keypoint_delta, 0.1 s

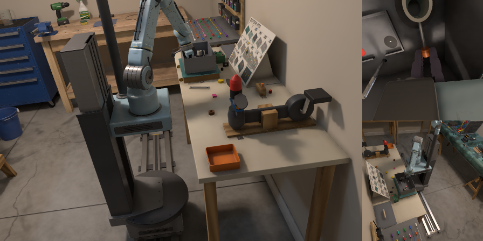R -4 632 1647, 19 96 -18, 9 -20 -98, 12. Base. Camera 1539, -6 52 85, 99 11 0

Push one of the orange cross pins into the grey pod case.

R502500500502498488500502512 B500500500
